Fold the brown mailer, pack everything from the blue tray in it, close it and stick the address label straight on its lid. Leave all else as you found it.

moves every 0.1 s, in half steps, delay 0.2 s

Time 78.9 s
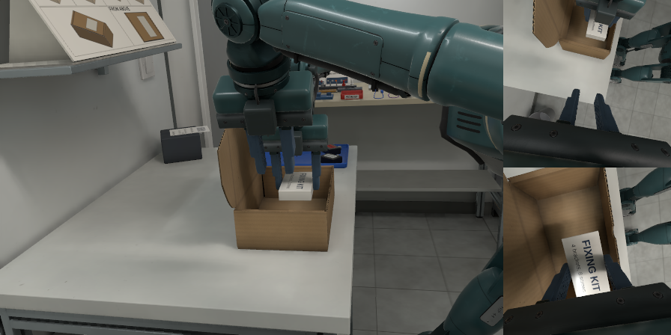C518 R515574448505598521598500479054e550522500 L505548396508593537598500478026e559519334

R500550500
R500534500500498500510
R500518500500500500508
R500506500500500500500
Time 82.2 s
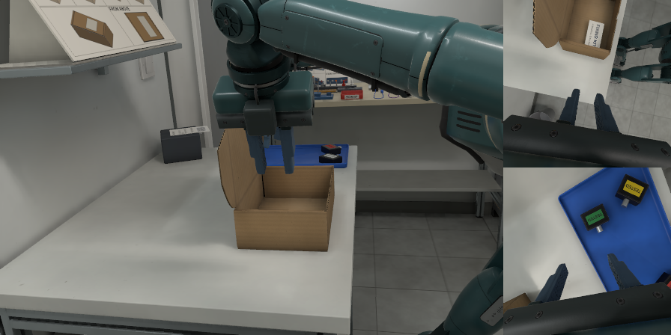C518 R506580544482598509545500589068e582529574 L505548396508593537598500478026e559519334

R454508546501486502500
hold
hold
R499498498500500500500
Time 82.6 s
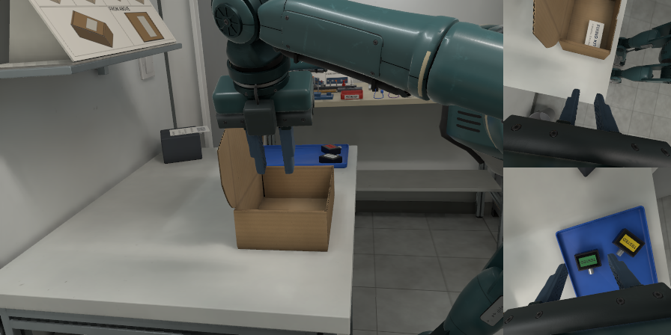C518 R493583559481598505529500596068e577532571 L505548397508593537598500478026e559519334

hold
hold
hold
hold
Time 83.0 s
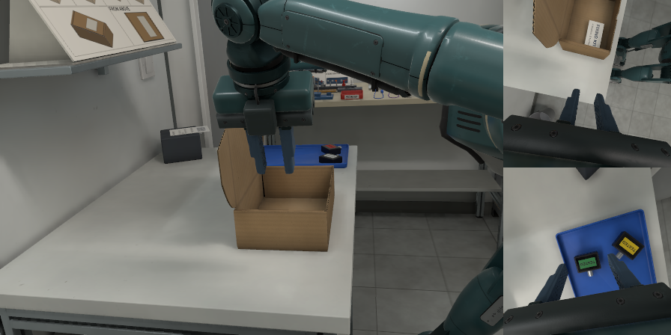C518 R493583559480598506529500596068e577532571 L505548396508593537598500478026e559519334

R499498498
hold
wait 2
R507530495500498500500
R512558492500496500500e507516507
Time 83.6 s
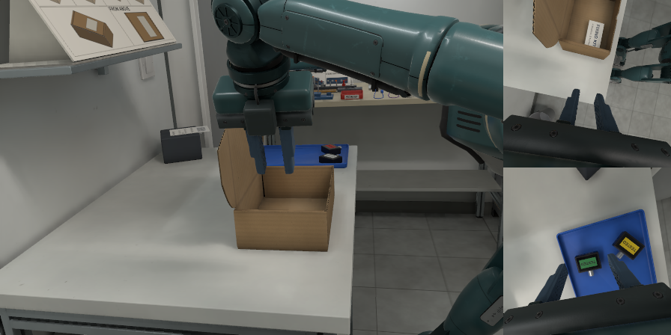C518 R493582559480598506529500596068e577532570 L505548396508593537598500478026e559519334

R509562496 Le501494502
R503544498
R502524499
hold
